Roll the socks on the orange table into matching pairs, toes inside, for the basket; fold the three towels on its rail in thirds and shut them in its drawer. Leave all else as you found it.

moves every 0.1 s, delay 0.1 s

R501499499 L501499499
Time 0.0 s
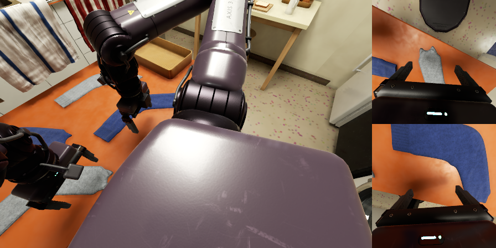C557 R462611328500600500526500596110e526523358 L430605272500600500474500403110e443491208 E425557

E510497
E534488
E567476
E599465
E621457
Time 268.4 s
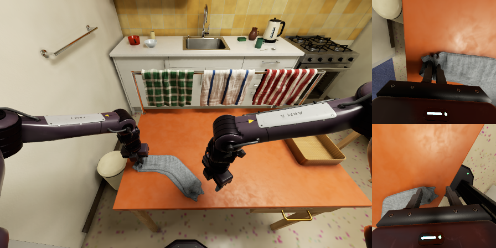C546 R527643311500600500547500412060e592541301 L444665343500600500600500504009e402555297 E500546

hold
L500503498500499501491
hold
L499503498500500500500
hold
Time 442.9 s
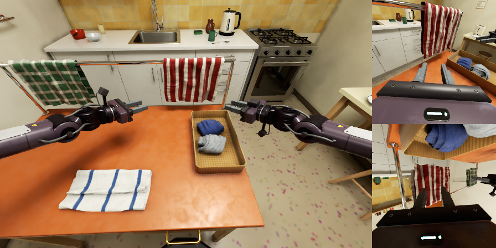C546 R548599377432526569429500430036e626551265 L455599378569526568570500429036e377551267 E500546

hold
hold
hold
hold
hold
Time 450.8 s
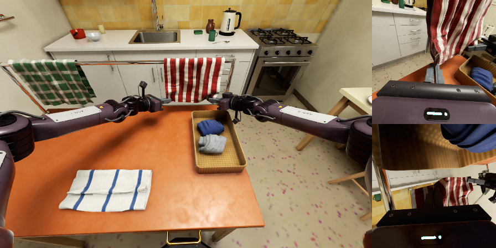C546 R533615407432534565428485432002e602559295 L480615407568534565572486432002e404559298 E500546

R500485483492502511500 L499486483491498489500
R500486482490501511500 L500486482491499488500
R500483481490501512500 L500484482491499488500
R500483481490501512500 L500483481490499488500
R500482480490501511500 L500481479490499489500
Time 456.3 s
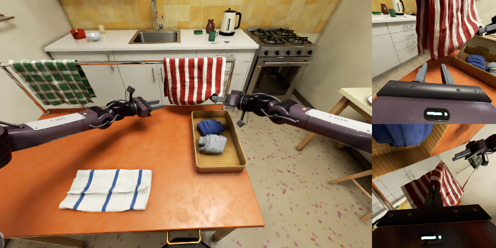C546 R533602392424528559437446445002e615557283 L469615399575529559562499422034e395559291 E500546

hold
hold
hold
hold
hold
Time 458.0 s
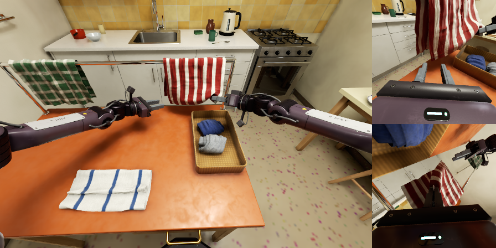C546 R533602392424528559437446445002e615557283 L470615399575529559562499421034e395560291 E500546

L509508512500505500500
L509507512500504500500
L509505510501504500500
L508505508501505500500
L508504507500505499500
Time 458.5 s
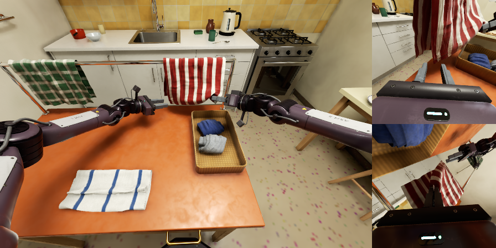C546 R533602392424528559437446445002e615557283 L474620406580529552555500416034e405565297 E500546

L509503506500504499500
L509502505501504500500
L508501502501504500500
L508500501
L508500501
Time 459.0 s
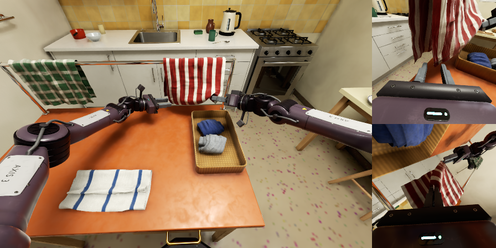C546 R533602392424528559437446445002e615557283 L479621410585527546548500412034e416571302 E500546

L509499500
L508498500
L509499500
L509499500
L508499499
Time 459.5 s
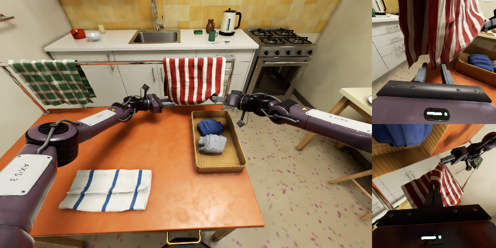C546 R533602392424528559437446445002e615557283 L484622411585527546547500412034e420572303 E500546

L508498498
L506498498
hold
hold
hold
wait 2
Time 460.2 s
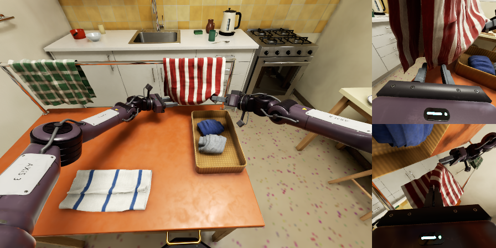C546 R533602392424528559437446445002e615557283 L487622411585527546548500412034e422572304 E500546

L499498497
L498498497
hold
hold
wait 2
L502499496500500500492
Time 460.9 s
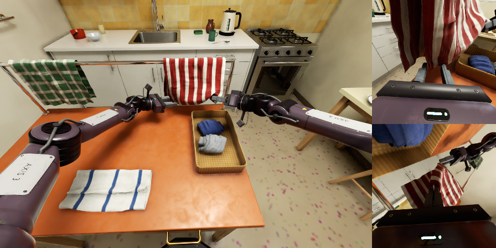C546 R533602392424528559437446445002e615557283 L487622411585527546548500412034e422572304 E500546

L503499495500500500490
L503499494
L503499494
L503499495500500500490
L502499495500500500490
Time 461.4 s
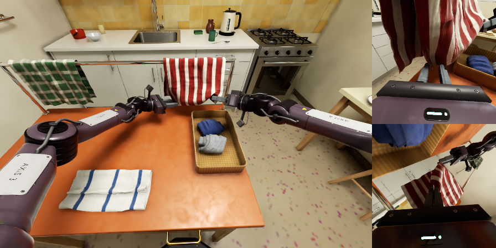C546 R533602392424528559437446445002e615557283 L488622409584528546548500412018e420571303 E500546

L502499495500500500493
L502499496500500500486
L501498496
L501498497
hold
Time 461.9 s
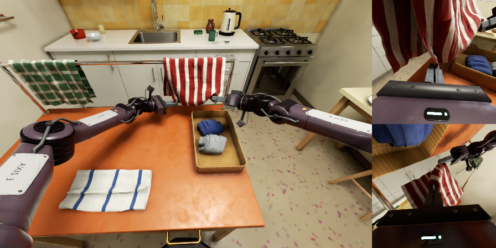C546 R533602392424528559437446445002e615557283 L489622408584528546548500412002e419570303 E500546

L500499498
hold
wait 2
L496493493496497498500
L492488487491494495500
L489485485490493494500
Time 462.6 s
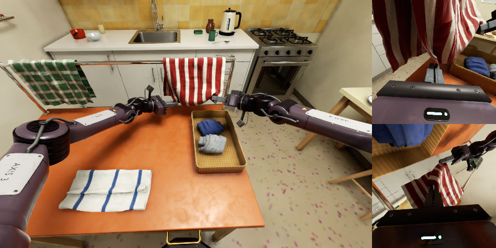C546 R533602392424528559437446445002e614557282 L489620406584528547550495414002e416569302 E500546

L490485486490494494500
L491485487490494494500e482489491
L493485486490493493500e483489491
L493485486490493493500
L493483487489493492500
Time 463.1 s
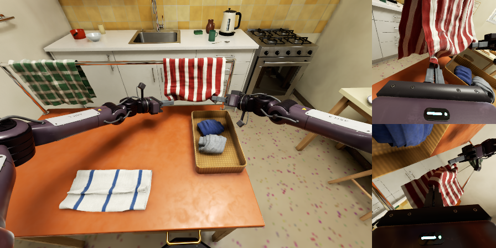C546 R533602392424528559437446445002e615557283 L484613399580528553559472424002e403562296 E500546

L493482487489492492500
L494483486489492492500
L495482486489493492500
L495483487489493492500
L497488492
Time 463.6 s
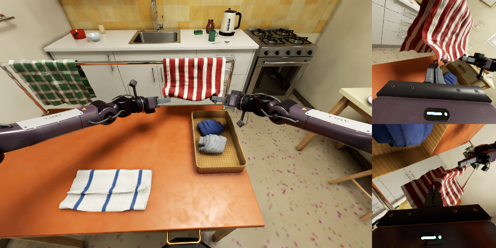C546 R533602392424528559437446445002e615557283 L481604393576527558563449442002e393558289 E500546

L499496497498499499500
hold
hold
hold
hold
hold
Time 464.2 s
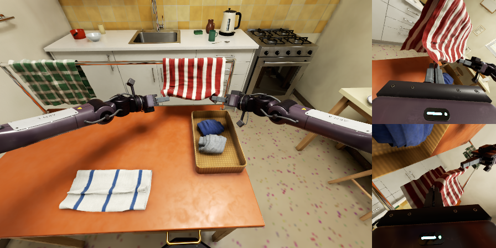C546 R533602392424528559437446445002e615557283 L480602392576528559563445445002e391557287 E500546

L500499499
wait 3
R500491490494502505500 L499492491495498495500
R501483482489503510500 L499484482490496490500
R502479478488503512500 L498479478488496488500
R502479479488503512500 L498479479488497488500
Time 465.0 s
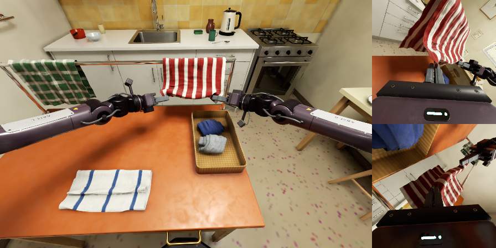C546 R533599388424527559440437451002e617557279 L480599388576527559560437451002e388557284 E500546

R501480482488503511500 L499479482488497488500
R501478484488503511500 L499478484488497489500
R501476484487503512500 L498477485488497489500
R501475484487503512500 L499476485488497488500
R501474486488503511500 L499474485488497488500
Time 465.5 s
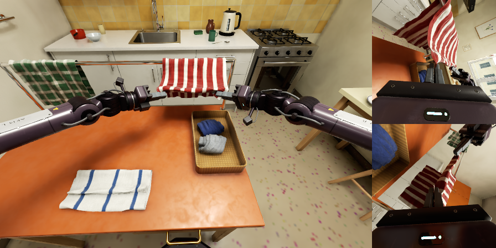C546 R534587379422523558454416472002e623555271 L479587379578523558546416472002e382556276 E500546

R501474488488503511500e505493491 L499474487488497489500
R501474489487503511500 L498473489487497489500e495492493
R501472490488502511500 L498473491487497489500
R502471491488502511500 L499471492488498489500
R502471494487503511500 L498471493488498489500
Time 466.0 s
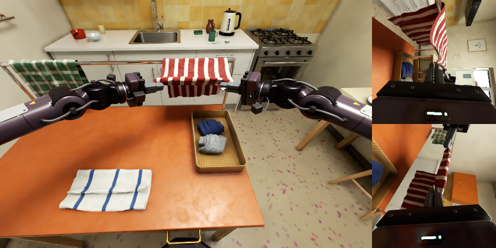C546 R534572373420520557473404496002e626552265 L479572373579520558527404496002e378553271 E500546

R502471495487503511500 L498471495487497488500
R502470497487503511500 L498470497488497488500
R502468499488503511500 L497468499489497489500
R502465500489503511500 L497466500489497489500
R503463501490503511500 L497464501489497489500
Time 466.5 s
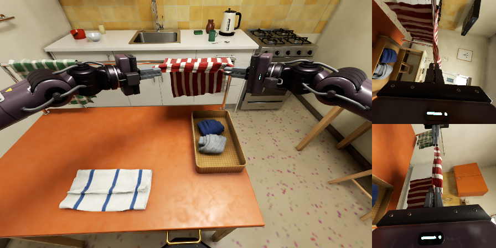C546 R534556371419517556494402521002e627550263 L479556371581516557506402520002e377551269 E500546

R503461502490503511500 L497461502490497489500
R503459502490503511500e497491506 L497459502490497489500e503491505
R503458503490503512500e496490507 L496458502490497489500e505488506
R503457503490502512500 L496458503490498489500
R504457503489502511500 L496458504489498489500
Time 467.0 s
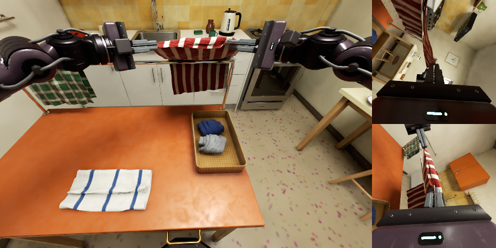C546 R535535372418511556515409539002e626547266 L478535372581510557484409539002e379546271 E500546

R504457504489502511500 L496458504489498489500
R503459504490502511500 L497459503490498489500
R503460503490502511500 L497460503490498489500
R503462503490502511500 L497462503490498489500
R503464503492502510500 L497464503492498490500
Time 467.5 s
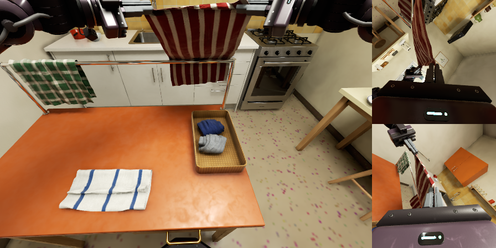C546 R535513374417505556533424556002e622542271 L478513374582505557466424556002e382542276 E500546

R502466503495501508500e492489509 L497466503495499492500e508489509
R502467503496501507500 L497467503496499493500e508489508
R503467503496501507500 L497467503496499492500e509491509
R503468503496501508500 L497468503497499492500e509490508
R502469504496501508500 L497469503497500493500e510491509
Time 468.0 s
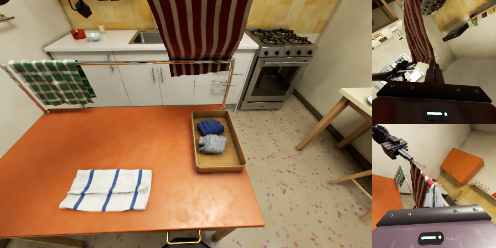C546 R535495376417499556545438564002e618537276 L478495376582498557454438563002e386537280 E500546

R502469504497501508500 L497469503496500493500e511492510
R502470503497500507500 L498470503496500492500e511493510
R502471503496500507500 L498471503497500492500e511491509
R501471503496500508500 L498472503497500493500
R501472503496500508500 L498473503496500493500
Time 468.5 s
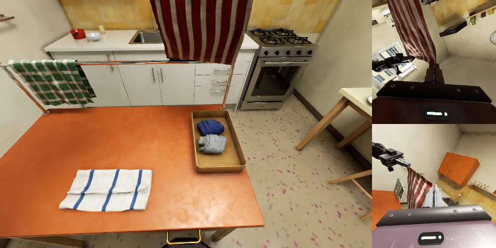C546 R536478378418491556552450569002e613532280 L477479378582491557447450568002e391532284 E500546

R502475503497500507500 L498475503496500493500
R501485502 L499485502
L499494500500499498500
R501499499500501501500
R501499498
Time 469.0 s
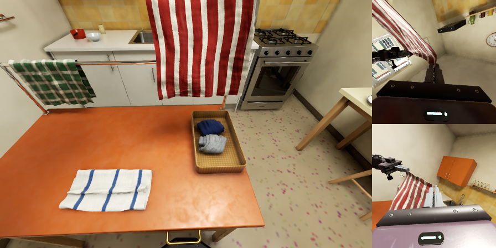C546 R536469380418486556556458571002e609528283 L477469379581486557443459571002e395529286 E500546

hold
hold
hold
hold
hold
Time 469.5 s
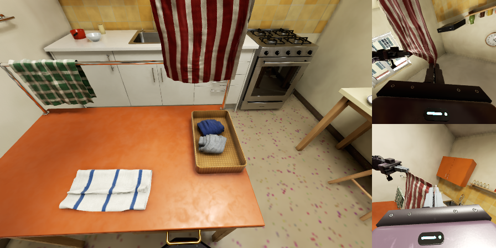C546 R536469380419486556557459571002e609529283 L477469379581486557442459571002e395529286 E500546

B501503500
B503511500
B505523500
B508534500
R491499500500500499500 B510543500
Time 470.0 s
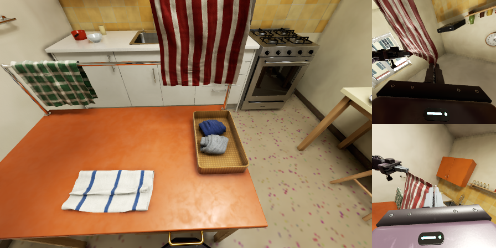C546 R536469380419485556557459571002e607529284 L477469379581486557443458570002e393529287 E500546

B512550500
B513556499
B514558499
B514559500
B514558500
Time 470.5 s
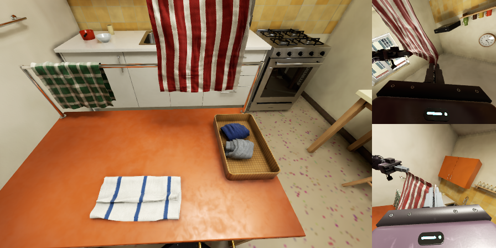C546 R536469380418486556556459571002e609528283 L477469379581486557442459571002e395529286 E500546

B513555500
B511550500
B510543500
B508534499
B506524500
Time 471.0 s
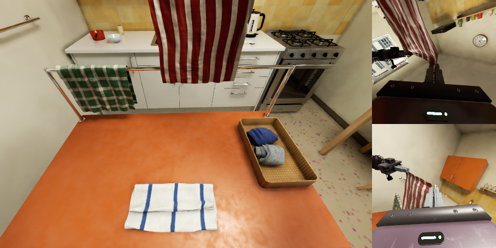C546 R536469380418486556556458571002e611528283 L477469379581485557442459571002e396529286 E500546

B503513500
hold
hold
hold
L498499499500500500500
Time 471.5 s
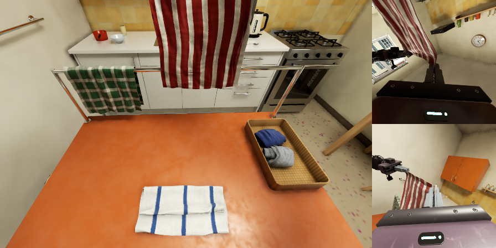C546 R536469380419486556556459571002e610529283 L477469379581486557443458571002e396529286 E500546

hold
hold
hold
hold
L500499497
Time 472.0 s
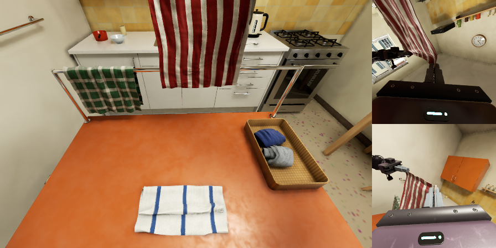C546 R536469380419486556556459571002e610528283 L477469380581486557443459571002e396529286 E500546

hold
R499499498 L500499499
hold
R500500499
hold
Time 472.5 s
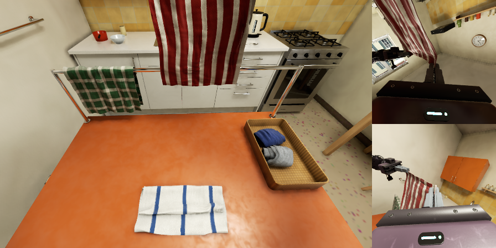C546 R536469380419486556557459571002e609528283 L477469380581486557443458571002e396529287 E500546

hold
hold
R500499498
L499500498
hold
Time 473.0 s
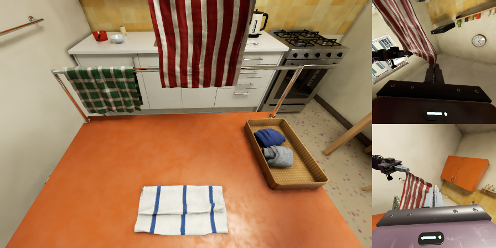C546 R536469380419486556557459571002e609529283 L477469380581486557443458571002e395529287 E500546

hold
hold
hold
hold
hold
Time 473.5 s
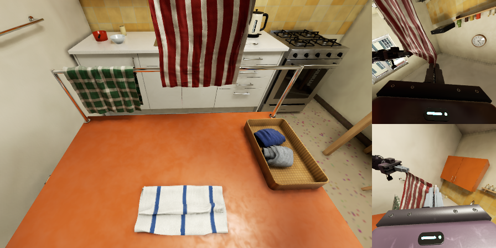C546 R536469380419486556557459571002e609529283 L477469379581486557443458571002e395529287 E500546

hold
hold
hold
hold
hold
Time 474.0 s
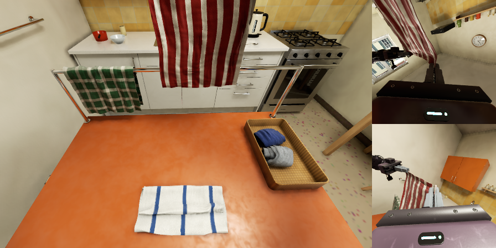C546 R536469380419486556556459571002e609529283 L477469379581486557443458571002e395529287 E500546

hold
R499514506499500499500 L499514507499500500500
R499528514498500499500 L498528515498500501500
R498535518497500499500 L497535518497500501500
R498534516497500499500 L498534516497500501500
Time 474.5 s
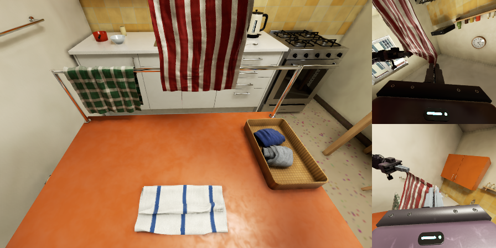C546 R536475384418488556556459572002e609531285 L477475383581487557443459571002e395531288 E500546

R498532511497500499500 L498532512497500501500
R499530508497500499500 L498530508497501501500
R499530506498500499500 L499530506497501502500
R499531506498500499500 L499531507497500502500
R499532506497500499500e502508501 L498531506497500501500e498509499
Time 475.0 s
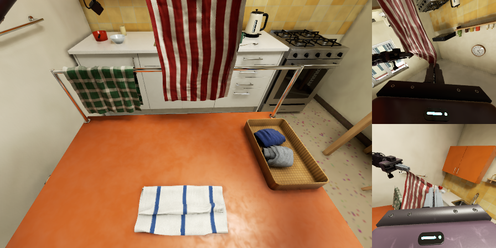C546 R535493391418492557555462574002e610538286 L476493390582493557445462574002e394538289 E500546

R499531504497500498500 L498531505498500501500
R499529502497500498500 L499530502498500501500
R499530501497500499500 L499530501497500501500
R500530500497500499500 L499530500497500501500
R501530499497500499500 L500530499497500502500
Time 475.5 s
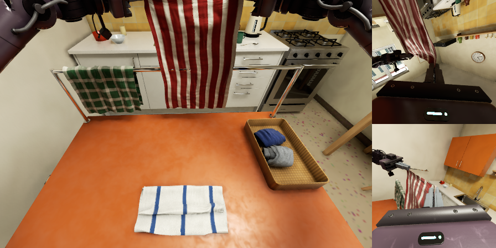C546 R534510394418498557554464576002e612543285 L476510393582497558445464576002e392544287 E500546

R500530497498499498500 L500529497497501502500
R500529494498498497500 L499529495498502503500
R500528491498498497500 L500529491498502503500
R500529489498498497500 L500528488498502503500e494506494
R500528487498498497500 L500528486498502503500e493504492
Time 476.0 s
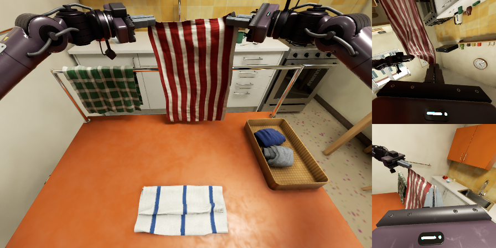C546 R534527392417503555551466579002e615549282 L476527392583504556449466579002e389550285 E500546

R500526485498497496500e506502493 L500527485498503503500
R500525483499497496500 L500526484499503504500
R500524482500497496500 L500524482500503504500
R500525479500498496500 L500524479500502504500
R500523475500498496500 L499523476500502504500
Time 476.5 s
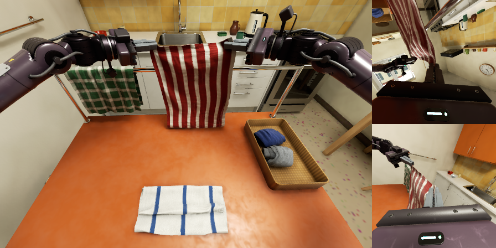C546 R534543384415510551545464582002e620552276 L476543384585510552455464582002e384552279 E500546

R500523472500497496500 L499522472501503505500
R500521471501497496500 L500522470501503505500
R501521469501497495500 L500522469500503504500
R501522468501497495500 L499522468500503504500
R500522467501497496500 L499521467501503504500
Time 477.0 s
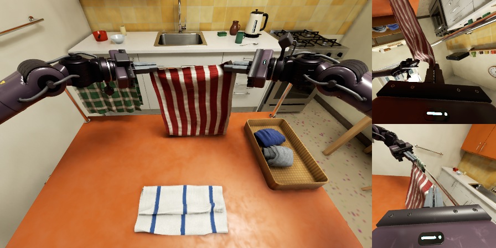C546 R534555370414517547538460583002e626554265 L476556370586517548462460583002e378555269 E500546

R501521467500497496500 L499521467501503504500
R501520467500497496500 L499520467501503504500
R501521468501497496500 L499520468501503505500
R501521469501496495500 L499521469500503505500
R501521471501496495500 L499521471500503504500
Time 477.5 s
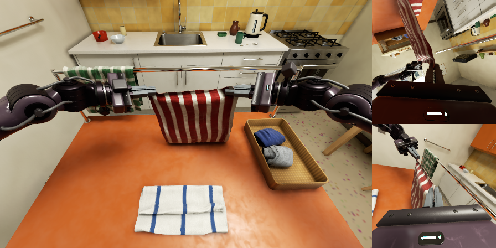C546 R534567352413522543531456585002e630555253 L476567352587523544469456584002e373555257 E500546

R501521473500497496500 L499522473500503504500
R501521474500498496500 L499521474500503504500
R501521474500498496500 L499521474500502504500
R502521474500498496500 L499521474500502504500
R502521474500498496500 L498521474500502504500
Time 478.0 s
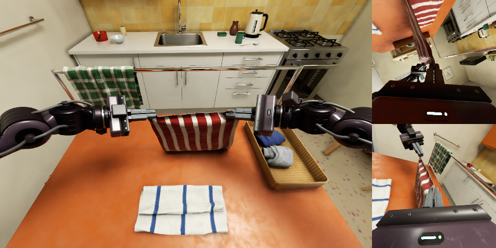C546 R534579338412529539523454586002e632553242 L476579337587529539477454586002e370555247 E500546

R501521474500498496500 L498520475500502504500
R501521475500498496500 L498521476500502504500
R502521476500498496500 L498521476500502504500
R502521476500498496500 L499521475500502504500
R502521476500498496500 L499520476500502504500
